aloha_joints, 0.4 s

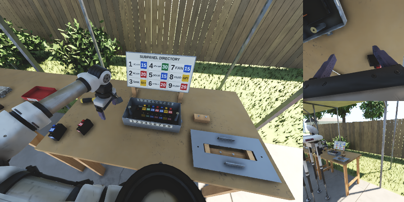R joints -98 102 86 116 85 90 79, 581 306 128, 2 13 -99, -99 12 0, 96. Torso joints 642. Base. Head 10 46. Camera 249 15 585, 69 12 -72, 18 -98 0
[-1.719, 1.786, 1.497, 2.022, 1.480, 1.565, 1.380, 0.88, 0.642, 0.000, 0.000, 0.000, 0.180, 0.799]

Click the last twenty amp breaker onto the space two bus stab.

[-1.859, 1.722, 1.505, 1.819, 1.431, 1.592, 1.808, 0.88, 0.642, 0.000, 0.000, 0.000, 0.179, 0.799]
